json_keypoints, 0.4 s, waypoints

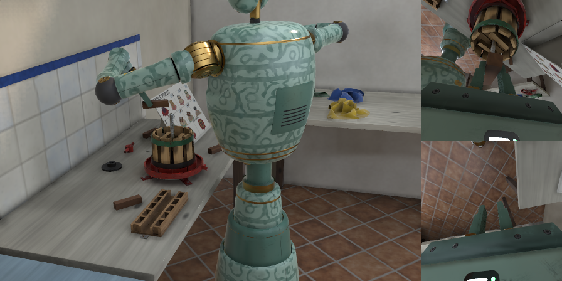R 342 -404 329, 0 -1 -100, 82 57 0, 23. L 392 242 322, -20 -46 -87, 92 -39 0, 25. Base. Camera -1166 1125 821, 74 -57 -35, -61 -79 -2
{"right": {"points": [342.1, -403.1, 448.8, 324.6, -416.4, 328.9, 359.9, -391.6, 328.8]}, "left": {"points": [415.4, 296.9, 426.4, 412.5, 233.1, 322.4, 371.2, 250.5, 322.5]}, "base": [0.0, 0.0, 0.000]}

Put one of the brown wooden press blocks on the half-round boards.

{"right": {"points": [342.1, -403.5, 448.7, 324.7, -416.6, 328.8, 359.9, -391.8, 328.7]}, "left": {"points": [416.2, 242.9, 439.6, 375.7, 197.2, 335.8, 363.0, 212.7, 335.8]}}
